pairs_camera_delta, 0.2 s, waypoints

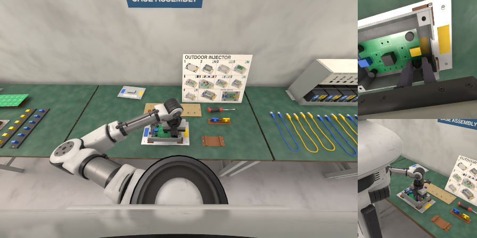R -24 86 663, -1 57 82, 100 2 -1, 21. Base. Head 0 55. Camera 631, 0 -57 -82

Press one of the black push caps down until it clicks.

position x=+0 y=-3 z=-5 rotation rx=+0.0 ry=-0.1 rz=+0.0 grip=+8 | base forward=+0 left=+0 turn_left=+0.0 | head pan=-0.1 tilt=+0.0
